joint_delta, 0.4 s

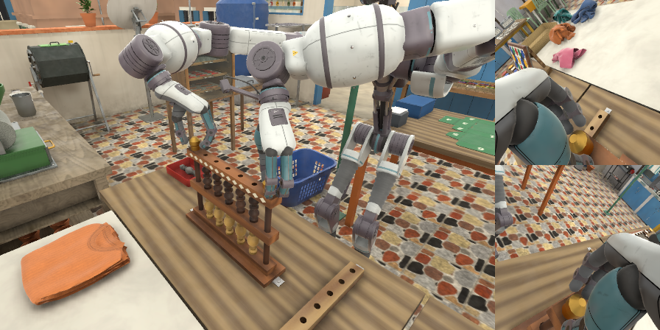R joints 125 41 -98 70 134 -88 -91, 789 -228 283, 1 1 -100, -47 88 0, 41, tips 22 27 153, 33 88 154, 9 88 154. L joints 138 22 -113 90 77 -94 122, 819 73 282, 1 -1 -100, -56 -83 1, 41, tips 21 -27 153, 34 -88 154, 9 -88 154. Torso joints 437. Base. Camera 1247 396 623, -65 -59 -49, -67 74 0

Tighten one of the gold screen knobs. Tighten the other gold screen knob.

R496404494402449278188489t500507500i500494500m500493500 L490411473341674363754489t500493500i500507500m500507500 B500500500
